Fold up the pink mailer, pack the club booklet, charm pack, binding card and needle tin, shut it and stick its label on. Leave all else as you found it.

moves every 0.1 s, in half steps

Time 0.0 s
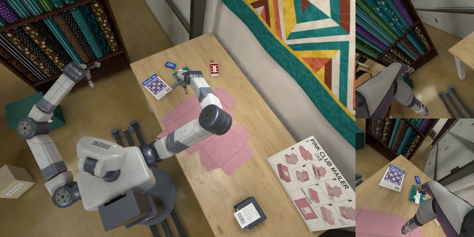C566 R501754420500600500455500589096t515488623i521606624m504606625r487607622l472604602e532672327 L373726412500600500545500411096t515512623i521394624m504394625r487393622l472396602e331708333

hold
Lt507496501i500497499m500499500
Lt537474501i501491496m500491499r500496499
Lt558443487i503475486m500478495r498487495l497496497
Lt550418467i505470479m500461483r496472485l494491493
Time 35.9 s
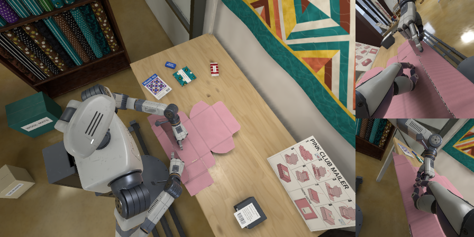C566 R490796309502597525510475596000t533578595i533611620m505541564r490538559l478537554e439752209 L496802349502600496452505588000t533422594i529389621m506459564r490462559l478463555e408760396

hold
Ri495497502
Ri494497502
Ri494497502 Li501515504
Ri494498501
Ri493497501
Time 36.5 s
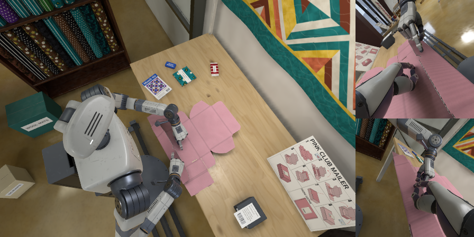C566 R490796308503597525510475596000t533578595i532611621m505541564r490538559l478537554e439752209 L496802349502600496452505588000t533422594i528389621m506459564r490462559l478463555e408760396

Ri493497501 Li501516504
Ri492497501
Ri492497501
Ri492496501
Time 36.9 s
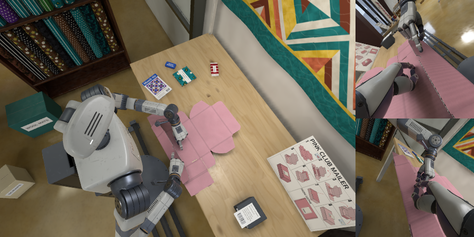C566 R490796309503597525510475596000t533578595i530611621m505541564r490538559l478537554e440752209 L496802349502600496452505587000t533422594i528390621m506459564r490462559l478463555e408760396

R507502496i492496501 Li502516504
R508486487
R511470476496500501500
R512460465498496501500i496497501
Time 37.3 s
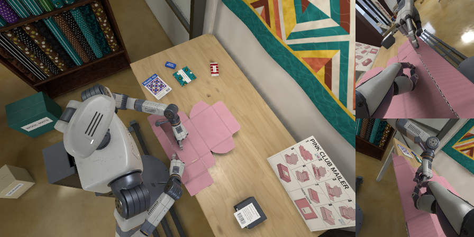C566 R491791306503597524510475596000t533578595i524607622m505541564r490538559l478537554e440751207 L496802349502600496452505587000t533422594i529390621m506459564r490462559l478463555e408760396

R512454458498492501500i497498501e523472459
R511452455498490501500i499499501e528468456
R511458461498490501500i501500500e529470459
R507476477i505503499e521480474
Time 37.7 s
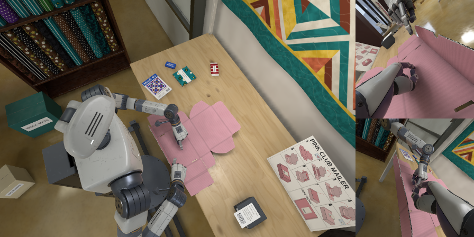C566 R493783299502597524504476597000t533578595i523606623m505541564r490538559l478537554e446745198 L496802349502600495452505587000t533422594i529390621m506459564r490462559l478463555e408761396

Ri506503499e508492491 Li501516505
hold
Li500516505
R501502502 Li500516504
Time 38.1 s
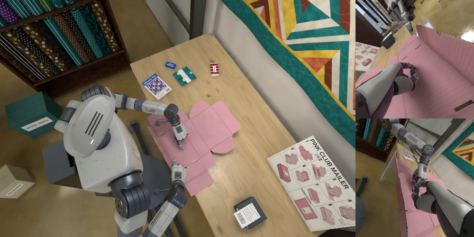C566 R493782297501597524503476597000t533578595i529609622m505541564r490538559l478537554e446744197 L496802349502600496452505587000t533422594i529390622m506459564r490462559l478463555e408760396

Li500516504
R500502485503494501500
R499504450509484501500e513442448
R499506415513476502500e515412426
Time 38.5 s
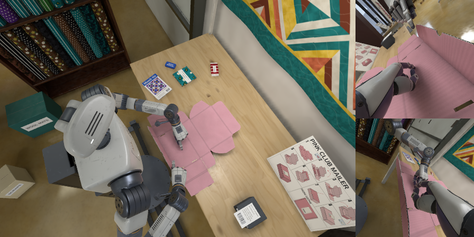C566 R492782292499596527497473596000t533578595i529609622m505541564r490538559l478537554e448740193 L496802349502600495452505588000t533422594i529390621m506459564r490462559l478463555e408760396

R500506399515472502500e506410433
R501510403513474502500
R506520410506478500500 Li500516504
R510534424496484499500
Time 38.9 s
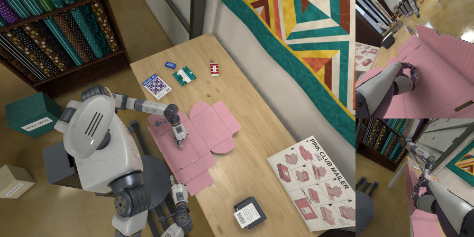C566 R493785274494594533482466592000t533578595i529609622m505541564r490538559l478537554e447725183 L496802349502600495452505588000t533422594i529390621m506459564r490462559l478463555e408760396

R515548441484490497500
R519556461480496498500
R524554490487500498500
R531540511493500498500
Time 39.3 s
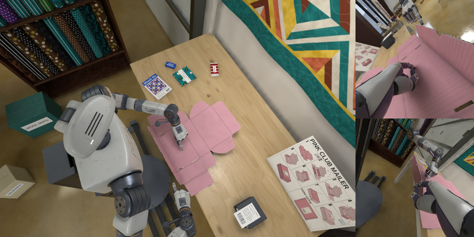C566 R496794267494597525479475594000t533578595i529609622m505541564r490538559l478537554e451725182 L496802349502600496452505588000t533422594i529390621m506459564r490462559l478463555e408760396

R543512524
R551490528
R552478538
R543478550i500501500
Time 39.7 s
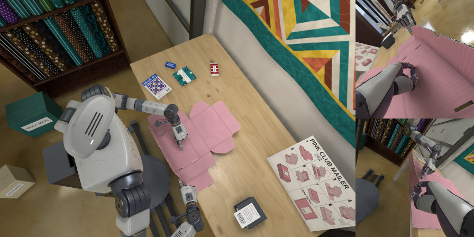C566 R504794272495597523478476595000t533578595i529609622m505541564r490538559l478537554e460730185 L496802349502600496452505588000t533422594i529390621m506459564r490462559l478463555e408760396

R531478559i500501499
R516484564
R498488568i499503499
R480494565i499504499
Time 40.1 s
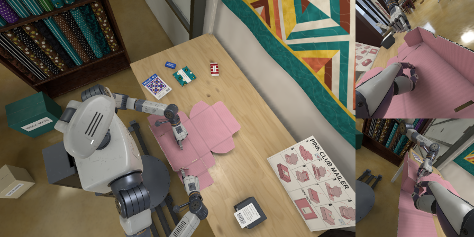C566 R507791285495597523478476595000t533578595i529608622m505541564r490538559l478537554e468736190 L496802349502600496452505588000t533422594i529390621m506459564r490462559l478463555e408760396

R463498557
R452502546i500504498
R441508533i501504498
R437514520
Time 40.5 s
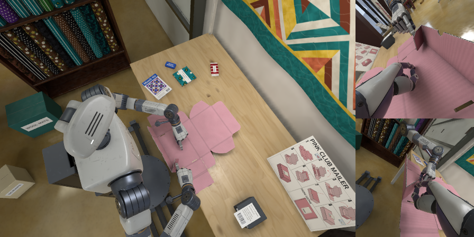C566 R498791294495597523479476595000t533578595i528611621m505541564r490538559l478537554e466740193 L496802349502600495452505588000t533422594i529390621m506459564r490462559l478463555e408760396

R435522506
R445520498
R467514496
R489506499i501500500
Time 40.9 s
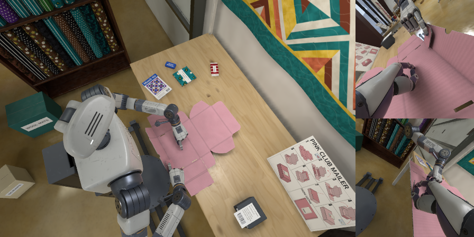C566 R489794294495597524479476595000t533578595i528612620m505541564r490538559l478537554e459739192 L496802349502600496452505588000t533422594i529390621m506459564r490462559l478463555e408760396

hold
R507494502503500501500
R521476502509500503500i501499501
R534458502516500503500
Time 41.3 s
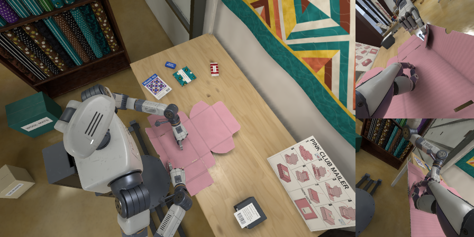C566 R491792294494596527479472594000t533578595i529611621m505541564r490538559l478537554e459738191 L496802349502600495452505588000t533422594i529390621m506459564r490462559l478463555e408760396

R540450502520500504500e517492495
R554452500516500503500i500499501e525498499
R583466491503498501500i500499500e552502507
R610478485491496499500
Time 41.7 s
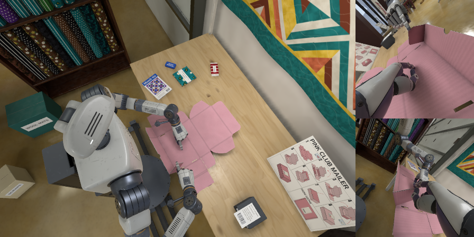C566 R503783293492594534479466591000t533578595i529610622m505541564r490538559l478537554e465738191 L496802349502600496452505588000t533422594i528390621m506459564r490462559l478463555e408761396

R624486480486496496500
R608488483487498498500
R563492489
hold
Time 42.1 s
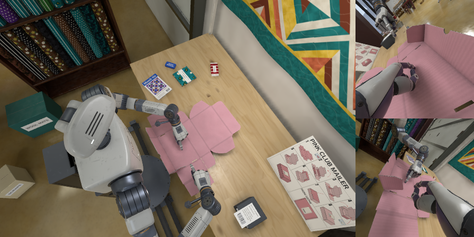C566 R520781290493596527477472593000t533578595i529610621m505541564r490538559l478537554e480737194 L496802349502600495452505588000t533422594i529390621m506459564r490462559l478463555e408760396

R500500500
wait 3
R501502502
hold
R501502502 Li501516505
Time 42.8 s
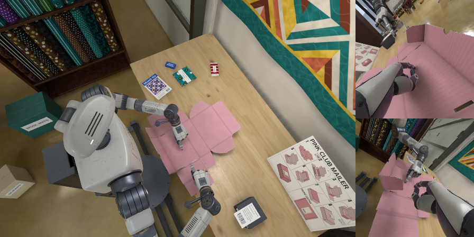C566 R520781290493596527477472593000t533578595i529610621m505541564r490538559l478537554e480737194 L496802349502600495452505588000t533422594i529390621m506459564r490462559l478463555e408760396

hold
hold
hold
R546498494495498497500 Li500515504
R593498488489498497500
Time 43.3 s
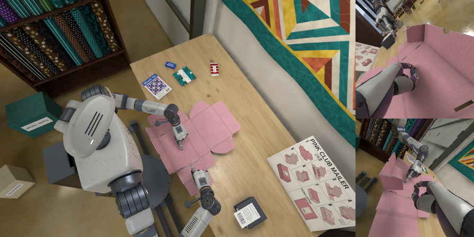C566 R522781290493596526477473593000t533578595i529610621m505541564r490538559l478537554e481738195 L496802349502600496452505588000t533422594i529390622m506459564r490462559l478463555e408760396

R624504489486498496500
R620520496484498497500 Li501515504
R610534503486498496500
R603544508486498496500
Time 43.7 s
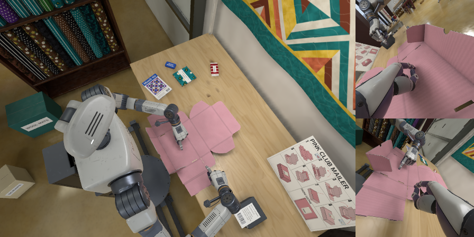C566 R545784288496598517474483595000t533578595i529610621m505541564r490538559l478537554e496740204 L496802349502600496452505588000t533422594i529390622m506459564r490462559l478463555e408760396

R586554509489498497500
R570562510491498497500
R540564506 Li501514503
R516564505
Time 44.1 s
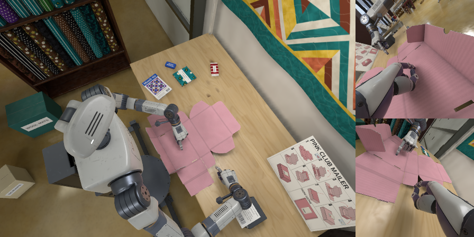C566 R559796290497599511473489596000t533578595i529610621m505541564r490538559l478537554e505743216 L496802349502600495452505588000t533422594i529390621m506459564r490462559l478463555e408760396

R499554511502500499500 Li500515503
R491542518504500501500 Li500515504
R487526525509500501500 Li500516504
R486512528511500503500 Li500516504
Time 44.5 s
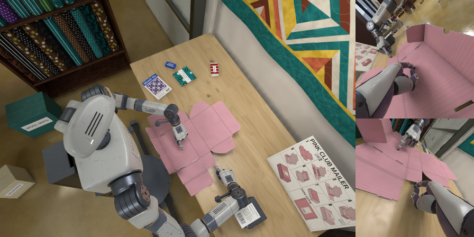C566 R558804292496599514473486595000t533578595i529610621m505541564r490538559l478537554e503747220 L496802349502600496452505588000t533422594i529390621m506459564r490462559l478463555e408760396

R482486522514500504500i499500500
R475466514518500505500 Li500517505
R468456518521500506500 Li500517505
R465460528521500506500i502506498
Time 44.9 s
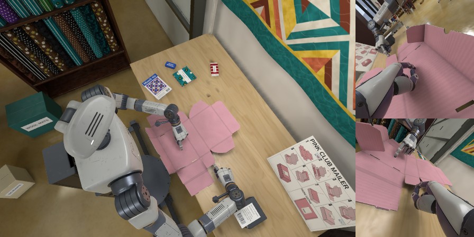C566 R553799296493597525474474593000t533578595i527604623m505541564r490538559l478537554e500748218 L496802349502600495452505588000t533422594i529391622m506459564r490462559l478463555e408760396

R462466539516500505500i502506498 Li499515504
R460472546509500503500i502507498
R460472552500500500500i502506498 Li499515504
R462474554491500497500 Li499515504
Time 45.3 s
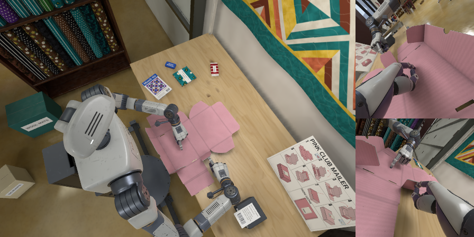C566 R546793304491594532475467591000t533578595i529611621m505541564r490538559l478537554e497750218 L496802349502600495452505588000t533422594i529391621m506459564r490462559l478463555e408760396

R465482557484500497500i501504498 Li499514504
R468492558480500496500i501503498
R472506559480500496500
R480518557479500494500i500500499
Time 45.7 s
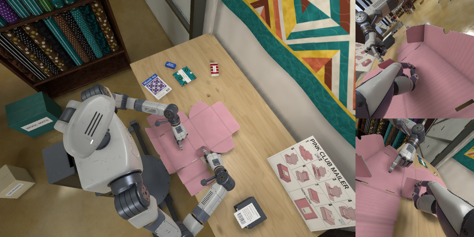C566 R539791315494598520474479594000t533578595i530613620m505541564r490538559l478537554e499750222 L496802349502600495452505588000t533422594i529390621m506459564r490462559l478463555e408760396

R488532550481500493500i500499500
R495538544484500495500
R498528526489500497500
R502512512
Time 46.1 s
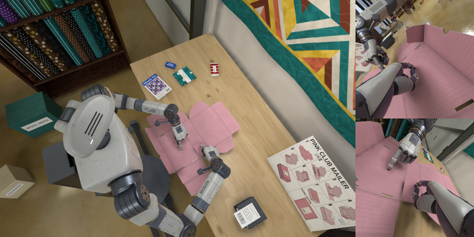C566 R537797323498600509473491596000t533578595i530612620m505541564r490538559l478537554e502752230 L496802349502600495452505588000t533422594i529390621m506459564r490462559l478463555e408760396

Ri499500501
R501496497i499499501
R497464490
R493428483i499497501
